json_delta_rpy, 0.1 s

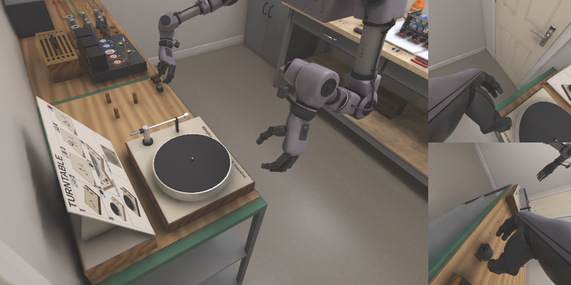R 378 -444 936, 51 3 -86, -5 100 1, 51, tips 15 14 124, 23 80 126, 5 80 125, -11 40 66, -27 38 59. L 389 304 1141, 39 -49 -78, -23 -87 43, 52, tips 15 -13 124, 24 -81 125, 5 -81 125, -14 -81 122, -35 -80 110. Base. Camera 774 658 1697, -37 -58 -72, -86 51 4

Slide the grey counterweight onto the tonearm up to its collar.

{"right": {"position": {"x": 3.7, "y": 0.3, "z": -9.1}, "grip": 0.54}, "left": {"grip": 0.54}}
